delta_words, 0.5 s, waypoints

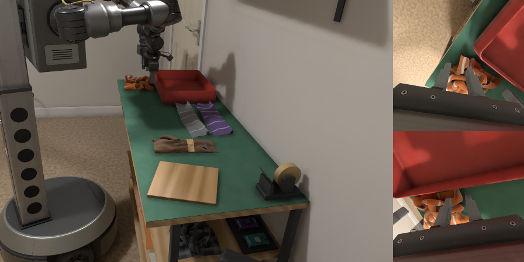R -186 541 1666, -5 97 22, 22 23 -95, 29. L -242 531 1825, 1 100 -5, 63 -4 -78, 33. Base. Camera 608, 4 44 90, 100 -8 0

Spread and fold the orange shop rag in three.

R left 1 down 49 away 12 tipaway 0 L right 3 down 61 away 1 tipaway 1 B500500500
